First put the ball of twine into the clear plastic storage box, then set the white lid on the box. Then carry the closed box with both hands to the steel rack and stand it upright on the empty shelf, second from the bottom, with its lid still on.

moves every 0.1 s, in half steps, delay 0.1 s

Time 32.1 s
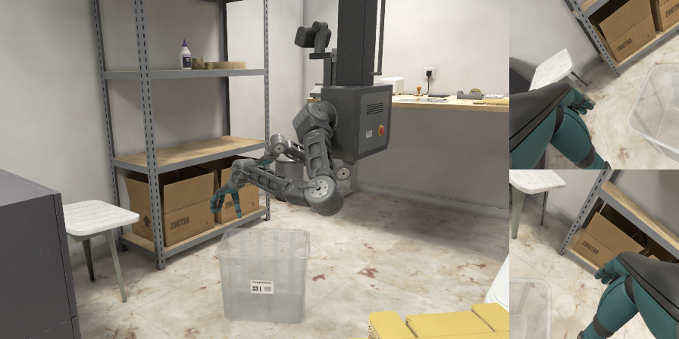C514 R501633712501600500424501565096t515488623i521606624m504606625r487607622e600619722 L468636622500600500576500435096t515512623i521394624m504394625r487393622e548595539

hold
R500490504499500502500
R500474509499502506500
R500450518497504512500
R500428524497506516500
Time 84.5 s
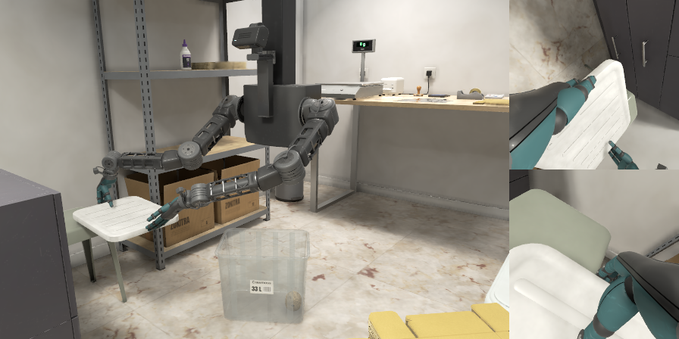C514 R324650691513596477431526568096t515491624i521602625m504603625r488603622e425592686 L395627630421481558537409521029t555396574i527357596m505346602r483355597e527588602

R560510444e556540498 L544492483m498510510
R561510443497496496500e555538502 L547496485509504509500
R563512443e554540508 L550498488509502509500
R564512449497494496500e556540513 L553498496509502509500
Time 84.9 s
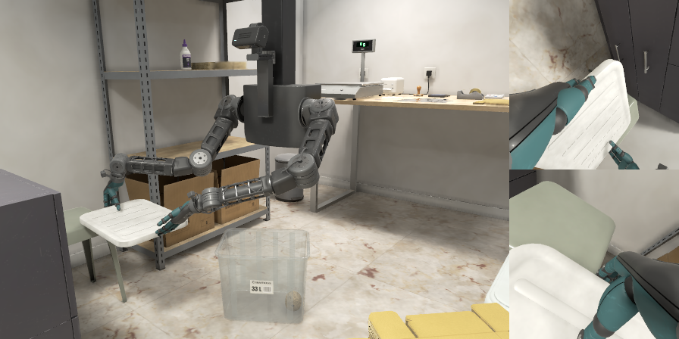C514 R335652682514596477430526567096t515491624i521602625m504602625r488603622e436601686 L407629621420481558537409521029t555396574i527357596m505346602r483355597e539590597

R566514454499494497500e553540519 L555498506509500509500r499505506
R567514457499494497500e553538523 L557498512509500509500m497510510
R568516459497492496500e551538529 L557498516509498509500
R567516461497490496500e546536533 L556498522509498509500
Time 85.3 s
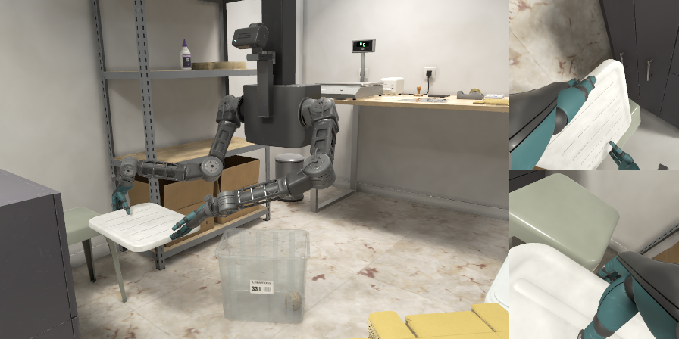C514 R348654675514597478428525565096t515491624i521602625m504603625r488603622e447610690 L421632617418481554536409522030t555396574i527357596m505346601r482354597e553589592

R568516464497490496500e544534539 L555498529509498509500r499505506
R569516467497490496500e542532542 L554498535508496511500r499506507
R572518470497490496500e540530546 L558496541508496511500m497511511r499507507
R576518472497488496500e538530549 L563498550509496509500m497512512r499509509
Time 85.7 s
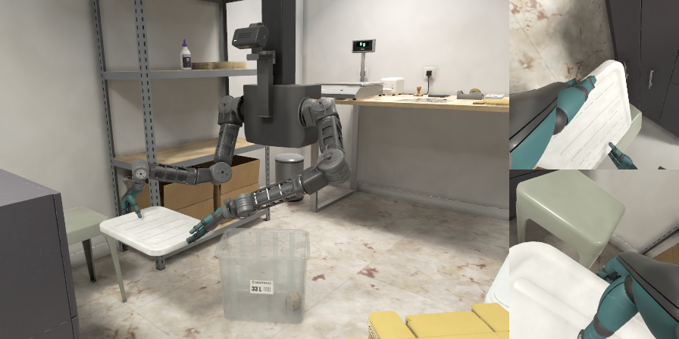C514 R361657670515597479424525560096t515491624i521603625m504603625r488603622e455617699 L436634616415480548535410525030t555396574i527357596m504346601r482354596e565584587

R578518471497486496500e536528555 L574514567511496505500r499509509
R579520474498486495500e532524558 L577518579511498505500r498508508
R579520478498486495500e527520559 L573512579512496508500
R578520482499486497500e521518563 L562494570511494514500
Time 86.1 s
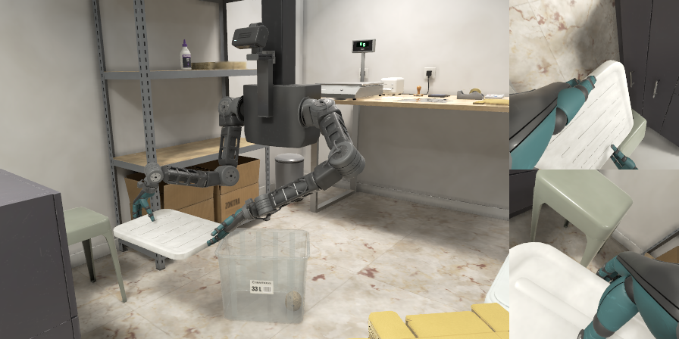C514 R375660667517597481419525553096t515491624i521603625m504604625r488604622e462623711 L454640621411484541530409528030t555396574i527357596m504346601r482354596e575578585

R576520481497484496500m501488500e518516564 L558494563513492515500m497513512
R577522479498484495500r499498500e512512563 L557494556514490513500r499509509
R580522481498486495500m500486501e506508563 L558496554515488514500m498515515
R579520483498486495500i499483504e501504563 L558498554515488516500m498514514
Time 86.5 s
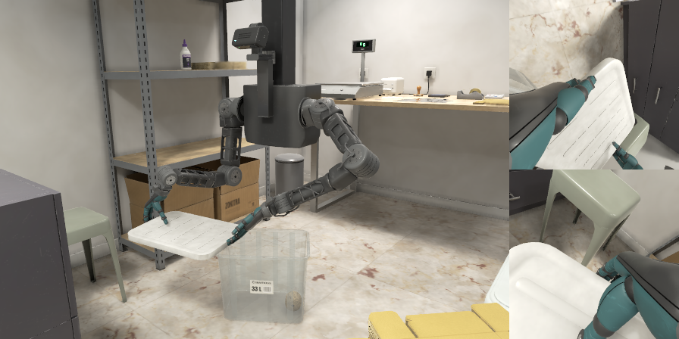C514 R389664665519597483414524545096t515491624i521605624m504605625r488605621e465627725 L471643629407484534527409531031t555396574i527357596m504344599r482353595e588580588

R581522483498484495500m500485501r500496501e496500560 L557500552513490515500
R581522483498484495500m500484501e490498557 L556500549510490516500m497515515
R581522483498486495500e487496554 L555498546509490518500
R581520483498486495500m500484501r500495501e481494549 L555498546507490519500m498515516r499510510
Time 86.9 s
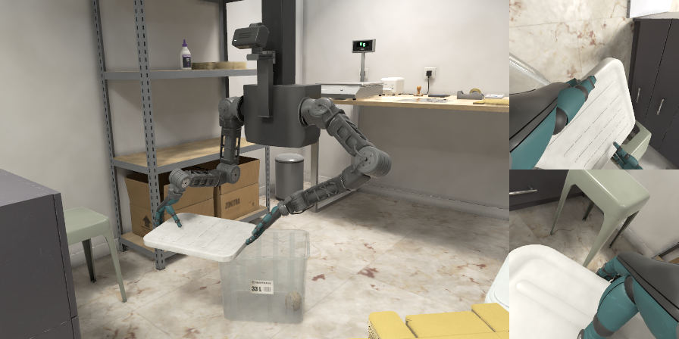C514 R403667664520597486410524536096t515491624i521605624m504605625r488605621e463627739 L489647637404485523522408532031t555396574i527357596m504344599r482353595e600582594

R582522486499484493500m500483501e479492543 L555498546507490519500m498516516r499510511
R581522488499484493500e493496532 L556500545507490519500m498517517
R581522488498486495500r500495502e512498521 L557500543507490519500m498518517r499510511
R582522486500486496500 L558502541507490519500r499511511
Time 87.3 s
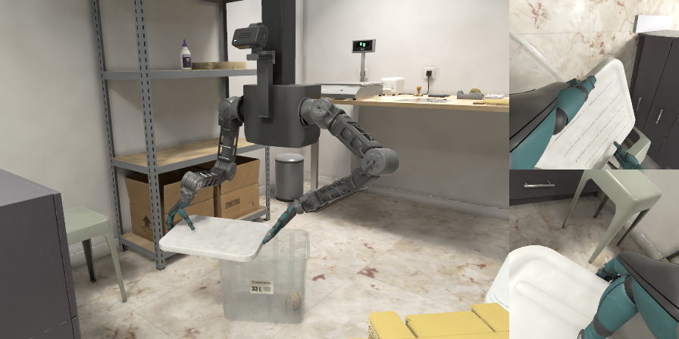C514 R416671663523597488407525527096t515491624i521603625m504603625r488603621e458626748 L505650645402485513519408534030t555396574i527357596m504345600r482354596e609584600

R584520487500486496500m501484501 L558502541507490519500m498517516
R583520489500486496500 L559502539505490518500
R580520490500486496500 L557504538504490520500
R578520491500486496500 L555504538505490518500r500507507
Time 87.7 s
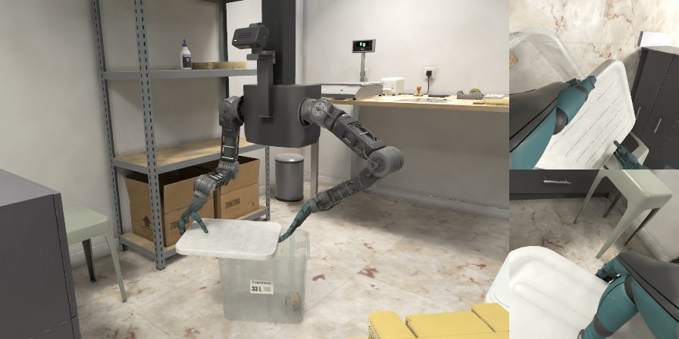C514 R430675662524597491405525517096t515491624i521601626m504601626r488602622e463625751 L522654652401485504516408535028t555396574i527357596m504349604r482358600e615585606

R571518492498488495500m500486500 L544502532503492517500
R556514494500490496500r499498500 L531500524501494516500m497513511r500505505
R540510495m500487500 L513498515501496516500m497512511
Ri499488502m500488500r499500499 L495494506m498511510r500504504
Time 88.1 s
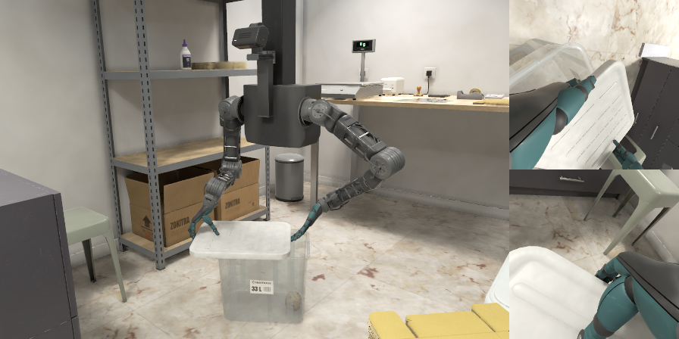C514 R441678661525597493404526510094t515491624i521600626m504600626r487601622e467625753 L535656658401484497514408535028t555396574i527357596m504350606r482359602e618587610

R512502497499498497500m500489500 Lm498510509
Ri499489502r500501500 L480492499502502514500r500503503
Rm500490500 Lm498510509r500503503
Rm500491500r501502500 Lm498509508r501502502
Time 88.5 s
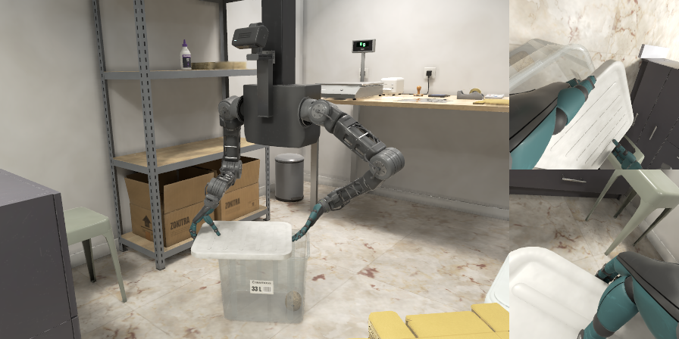C514 R442678660525597493404526509094t515491624i521600626m504600625r487601622e467625753 L535656659402483496515408535028t555396574i527357596m504349605r482359601e618588611

Lm498508508
Lm498508507r501501501
Rm501492500 Lm498508507r500501501
Ri499488502m501492501 Lm498508508r500501501
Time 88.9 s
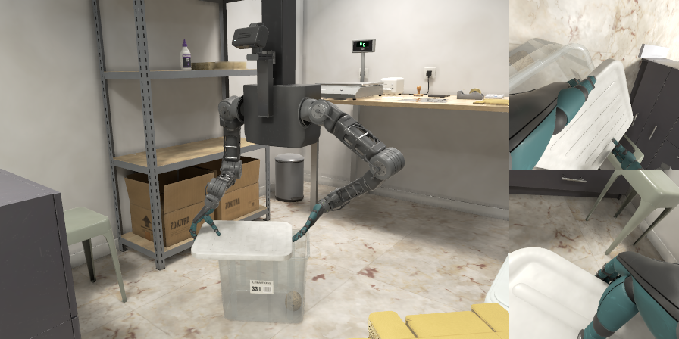C514 R442678660525597493404526509094t515491624i521600626m504600625r488603622e467625753 L535656659402482496515408535029t555396574i527357596m504348603r482357600e618588611

R513502500m501493501 L486492502m498508508r500501501
R525504508499500497500 L497492507
R538506518500502496500 L511492514501504512500
R551508529498502495500m500493500e518492531 L525492521499506511500e512500512
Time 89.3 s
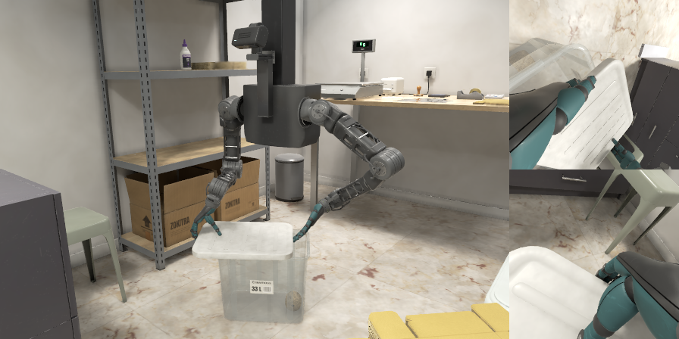C514 R444678662525596492404526510095t515491624i521600626m504601626r488603622e468625754 L537656659402482496515408535030t555396574i527357596m504346601r482355597e618588611

R560508533497502496500e520490536 L533492524
R561508534497502496500m500494500 L535494524497504510500m498510510
R560506533498502495500 L533494523497506510500
R557506529498502495500 L530494521m498510510
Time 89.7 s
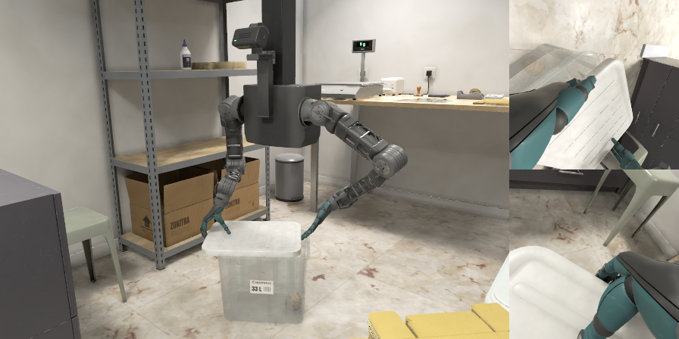C514 R454680669527596490405528511095t515491624i521600626m504601625r488603622e472623761 L547656665401483499515408536030t555396574i527357596m504346601r482355597e622586614

R553508528499502497500i500487503 L527494522500504509500m498510511
R544512523499502497500m500495501 L518498518e507506514
R534516516 L507506512501504512500e506508516
R523520509 L497512507m498509510
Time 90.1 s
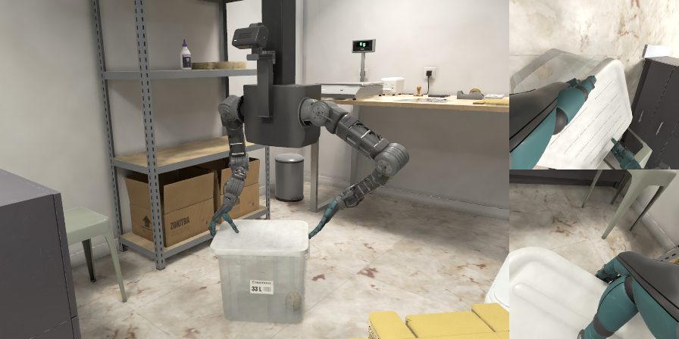C514 R462681674527596489405528513095t515491624i521601626m504601626r488603622e477620767 L555657669401484501515408537030t555396574i527357596m504346601r482355597e624585616

R514524502499500497500i499487502 L489516504m499509510
R511526501i499488502m501495500 L484518501r501503503
R511524501m501496500 L486516502m499511511
R516516503 L491510505
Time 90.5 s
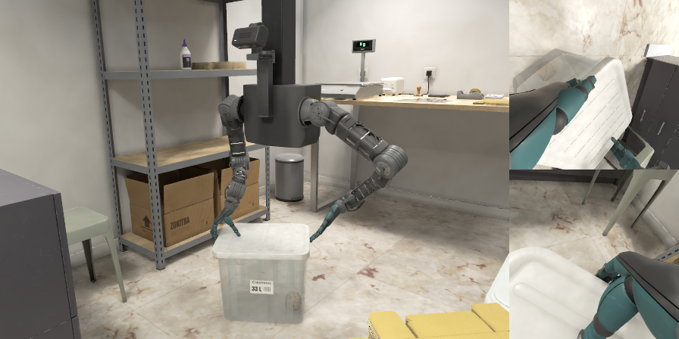C514 R463686675527595488405529513096t515491624i521601626m504602626r488603622e478620768 L555662669401484502516408537030t555396574i527357596m505345600r483355597e624588618

R520510505 L494504508m497511510
R523508509 L496500509m496510509r499502502
R526506510i499486503m500495501e501498507 L498498513m494508507r498501502
R528506511 L500498513m494508507r498501501
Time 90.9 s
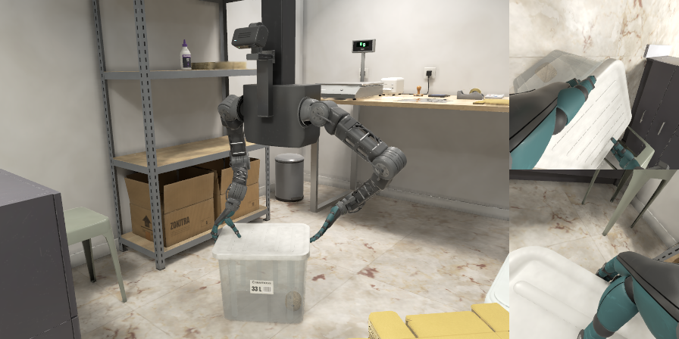C514 R465687676526596488405528513096t515491624i521602625m505603625r488603622e478619769 L557663670401484501516409538028t555396574i527357596m508350605r484358600e624590619

R526506510m499494501 L499500511m493507506r498499500
R522504506501500498500r500499500 L497504505503502512500r499500500
R522506506 L496506505r499499499
R522506506501500498500r500498500 L495506506503502512500m495508507
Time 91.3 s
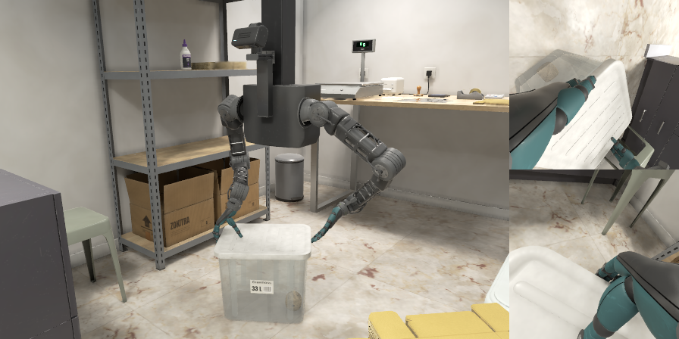C514 R466688677526596488405527513096t515491624i521603625m504604625r488604621e478619770 L559665671402482501517409537028t555396574i527357596m505350605r482357600e623591620

R522508506501500498500 L495508506m495507506
R520508505 Lm494506506r500498497
Ri498485503m499493500 Lm494505505
Rr499498501 Lm494504504r500497496
